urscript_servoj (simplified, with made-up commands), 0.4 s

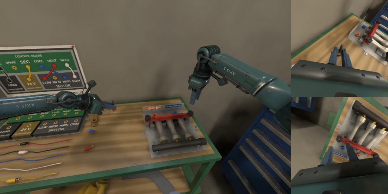R joints 88 12 -75 51 -101 99 158, 606 -110 157, 1 0 -100, -87 50 -1, 40. L joints 92 75 -111 106 -75 18 -24, 533 282 104, 63 -52 -58, -64 -77 0, 14. Torso joints 410. Base. Head 12 36. Camera 115 19 494, 79 18 -58, 22 -98 0
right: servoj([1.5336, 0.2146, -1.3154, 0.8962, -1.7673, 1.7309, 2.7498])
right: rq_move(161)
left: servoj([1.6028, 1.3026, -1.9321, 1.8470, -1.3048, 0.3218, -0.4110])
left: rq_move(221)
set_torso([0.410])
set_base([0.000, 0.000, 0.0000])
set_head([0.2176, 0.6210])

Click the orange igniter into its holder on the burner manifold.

left: servoj([1.4490, 0.9729, -1.7377, 1.6246, -1.0488, 0.4535, -0.7418])
left: rq_move(255)
set_base([0.000, 0.000, 0.0001])
set_head([0.2150, 0.6210])
